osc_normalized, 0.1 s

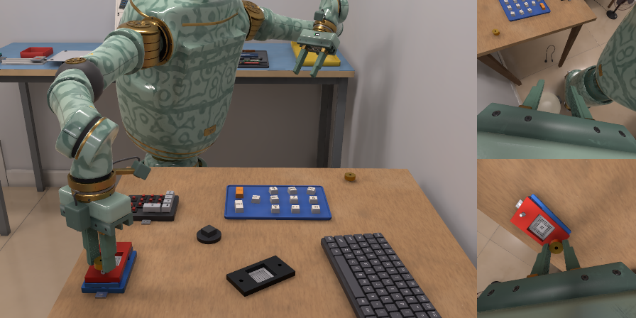R 478 -713 56, -1 -1 -100, 100 0 -1, 25. L 399 147 177, -7 -65 -76, -99 10 0, 47. Base. Camera 1041 -1162 531, -51 76 -40, 83 55 0

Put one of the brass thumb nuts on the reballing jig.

[0.000, -0.001, -0.011, 0.000, 0.000, 0.000, 0.73, 0.000, 0.000, 0.000, 0.000, 0.000, 0.000, 0.15, 0.000, 0.000, 0.000]
